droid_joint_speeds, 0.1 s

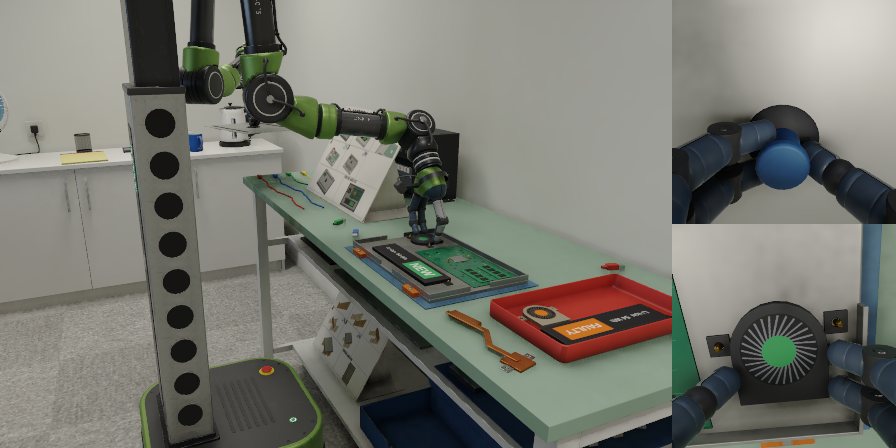R joints 10 -4 86 -40 -77 -93, 425 -349 32, 1 1 -100, 0 100 1, 51, tips 0 -35 146, 12 33 146, -12 33 147. L joints 48 -20 131 -28 -82 -136, 235 467 213, 0 0 -100, -8 100 0, 11, tips 0 16 144, 12 -13 145, -12 -12 145. Torso joints 773. Base. Camera -229 -1369 423, 37 88 -30, 92 -39 -1

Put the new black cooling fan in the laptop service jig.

[0.00, -0.04, 0.14, 0.01, -0.07, -0.06, 0.57, 0.000, 0.000, 0.000, 0.000, 0.000, 0.000, 0.000, 0.000, 0.000, 0.00, 0.00, 0.00, 0.00, 0.00, 0.00, 1.00, 0.000, 0.000, 0.000, 0.000, 0.000, 0.000, 0.000, 0.000, 0.000, 0.000, 0.000, 0.000, 0.00]
